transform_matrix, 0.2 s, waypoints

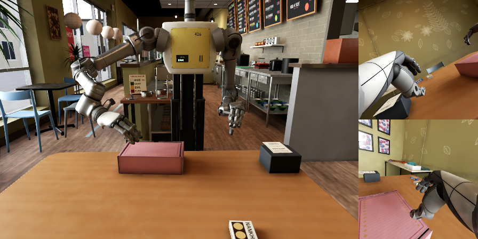R 628 -247 894, 4 62 -78, 77 48 42, 63, tips 12 12 134, 25 91 135, 7 90 135, -11 92 131. L 462 167 874, 73 -29 -62, -63 7 -77, 45, tips 14 -20 134, 25 -81 135, 6 -82 135, -11 -82 131. Base. Camera 1420 -93 1193, -96 2 -28, 2 100 0
right matrix: -0.632 0.774 0.037 0.628 0.621 0.478 0.620 -0.247 0.462 0.415 -0.783 0.894; gripper: 0.063; thumb: 0.012 0.012 0.134; index: 0.025 0.091 0.135; middle: 0.007 0.090 0.135; ring: -0.011 0.092 0.131
left matrix: -0.271 -0.630 0.727 0.462 -0.953 0.072 -0.293 0.167 0.132 -0.773 -0.621 0.874; gripper: 0.045; thumb: 0.014 -0.020 0.134; index: 0.025 -0.081 0.135; middle: 0.006 -0.082 0.135; ring: -0.011 -0.082 0.131
base: 0.000 0.000 0.000

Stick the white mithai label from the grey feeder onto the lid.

right matrix: -0.633 0.773 0.037 0.628 0.622 0.479 0.620 -0.247 0.462 0.416 -0.784 0.894; thumb: 0.012 0.011 0.134; ring: -0.011 0.091 0.131
left matrix: -0.159 -0.581 0.798 0.462 -0.985 0.037 -0.170 0.222 0.069 -0.813 -0.578 0.880; thumb: 0.013 -0.020 0.134
